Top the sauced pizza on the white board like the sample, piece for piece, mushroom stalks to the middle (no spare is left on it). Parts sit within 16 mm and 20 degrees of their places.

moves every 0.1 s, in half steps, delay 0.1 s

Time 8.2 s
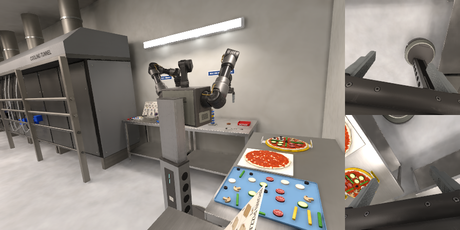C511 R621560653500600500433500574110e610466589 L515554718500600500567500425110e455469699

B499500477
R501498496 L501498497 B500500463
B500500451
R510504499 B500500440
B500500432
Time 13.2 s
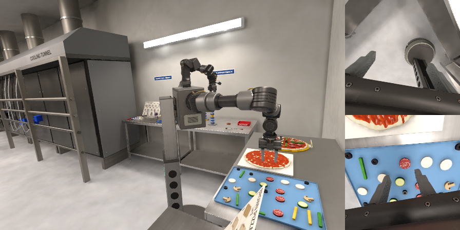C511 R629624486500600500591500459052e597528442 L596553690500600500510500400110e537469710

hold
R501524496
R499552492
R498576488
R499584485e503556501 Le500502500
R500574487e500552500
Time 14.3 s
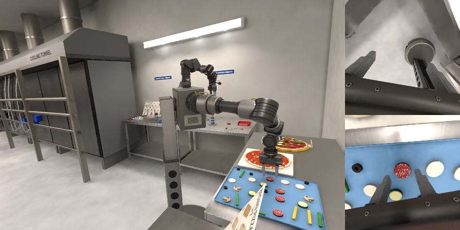C511 R629646482500600500591500459052e599541443 L596553690500600500510500400110e537469709

hold
R499512498
R499526498
R497532499
R500530500
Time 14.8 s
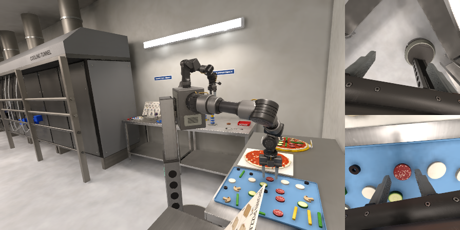C511 R629649482500600500591500459052e599542443 L596553690500600500510500400110e537469709

R500520500
R500512500
hold
hold
hold
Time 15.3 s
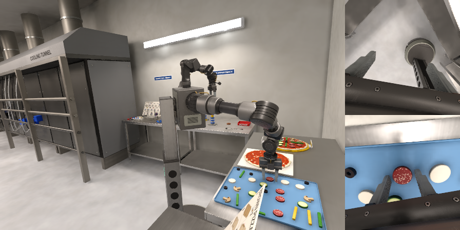C511 R629652482500600500591500459052e600544444 L596553690500600500510500400110e537469709

R500502500
R500498500500500500485
hold
hold
R498498501
hold
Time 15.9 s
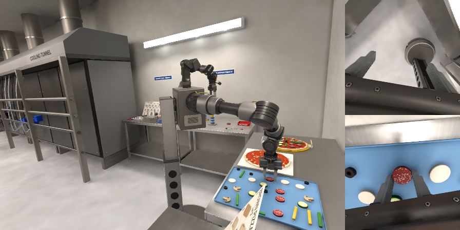C511 R629652482500600500591500459039e600544444 L597553690500600500510500400110e537469709

hold
hold
R500482500
R503464503
R511446519500506500500
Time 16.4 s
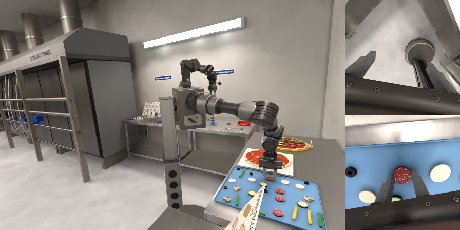C511 R629651482500600500591500459037e599544444 L597553690500600500510500400110e537469709

R520442540500514500500
R535448564500522500500
R547460585500526500500
R555472595500528500500
R553482596498528501500e566490585
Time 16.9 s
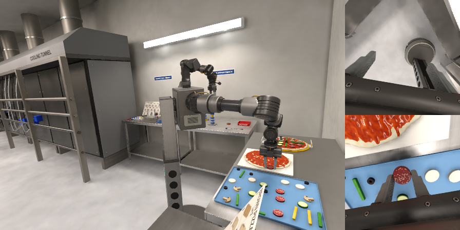C511 R635638494501600500585500447037e606538450 L596553690500600500510500400110e537469709

R553488596500528500500e565494589
R553492596500528500500
R549502591500528500500
R546506583500528500500
R535516564500524500500
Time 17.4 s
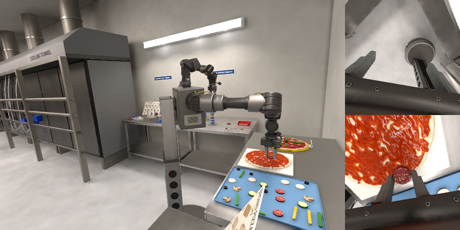C511 R649635518500600500569500427037e622538473 L596553690500600500510500400110e537469710

R523520541499516498500
R511514519501508497500
hold
hold
hold
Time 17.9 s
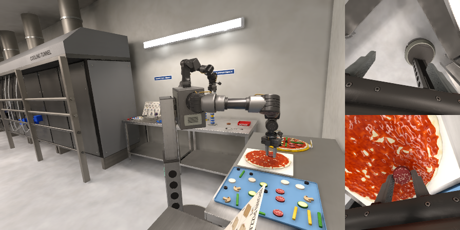C511 R655638528500600500558500419037e626541483 L597553690500600500510500400110e537469710

hold
R506516498
R509532497
R505538496
R502532499
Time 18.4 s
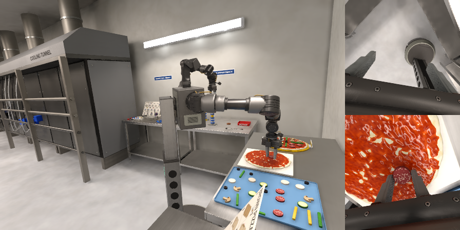C511 R656642528500600500559500419037e626543483 L596553690500600500510500400110e537469710

R500524500
R501512502500500500509
R500504500
hold
hold
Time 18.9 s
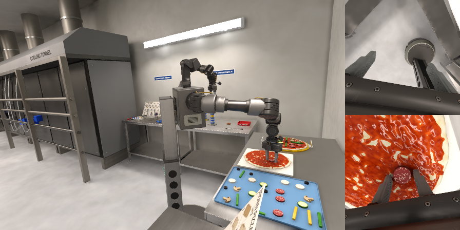C511 R656647528500600500559500419046e626547485 L596553690500600500510500400110e537469710

hold
hold
R498482501
R497464497500500500506
R490452478500502500500
R481452454
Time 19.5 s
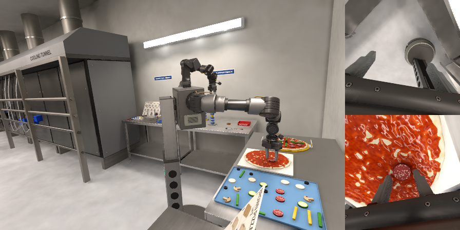C511 R656642527500600500559500419046e626545484 L597553690500600500510500400110e537469710

R470460426500504500500
R463470407500506500500
R458480398501506502500e454476410
R458486398501506502500
R457490401500506500500
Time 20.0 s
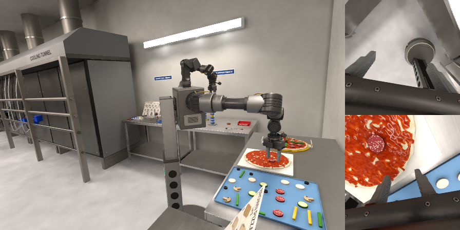C511 R647634506500600500555500417052e617538465 L597553690500600500510500400110e537469710

R456494399
R458498398500504500500
R457502396501506502500
R458504398500506500500
R458506398498506501500
